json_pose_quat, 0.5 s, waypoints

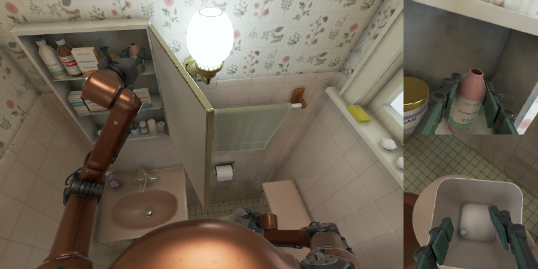R 369 -305 278, 25 32 -91, 82 -57 3, 60. L 745 141 1228, 97 -19 -17, -19 -98 0, 37. Camera 56 -10 1596, 62 -8 -78, -12 -99 0
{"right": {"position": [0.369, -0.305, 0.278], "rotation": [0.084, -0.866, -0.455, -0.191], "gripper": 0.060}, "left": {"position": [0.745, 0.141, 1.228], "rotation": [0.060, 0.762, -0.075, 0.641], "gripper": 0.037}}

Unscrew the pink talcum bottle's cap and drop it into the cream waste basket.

{"right": {"position": [0.369, -0.306, 0.279]}, "left": {"position": [0.745, 0.140, 1.227], "rotation": [0.057, 0.762, -0.074, 0.641], "gripper": 0.054}}
